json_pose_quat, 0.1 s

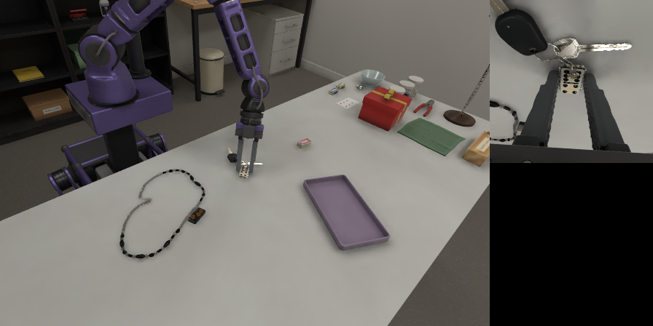R 447 200 765, 29 -35 -89, 77 63 0, 29. Camera 950 -297 1370, -55 54 -64, 66 75 6
{"arm": {"position": [0.447, 0.200, 0.765], "rotation": [0.214, 0.416, 0.878, -0.099], "gripper": 0.029}}

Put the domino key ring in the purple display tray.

{"arm": {"rotation": [0.214, 0.415, 0.879, -0.099], "gripper": 0.023}}
